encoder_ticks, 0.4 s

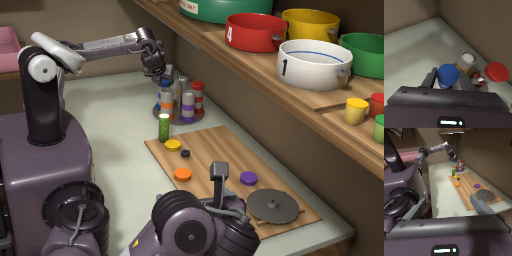R joints 87 118 -40 115 -77 87 -123, 253 -322 327, 21 91 -36, 98 -22 0, 110. L joints 133 69 -126 83 -73 -26 -33, 578 592 128, 45 55 -70, 77 -64 0, 53. Torso joints 527. Base. Camera -41 -868 827, 40 77 -50, 90 -43 5
3043,3394,1588,3361,1168,3039,652,110,3561,2831,614,2995,1220,1754,1668,53,527,0,0,2048

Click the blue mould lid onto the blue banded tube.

3042,3396,1590,3362,1167,3041,652,110,3563,2832,617,2993,1214,1759,1667,65,527,0,0,2048
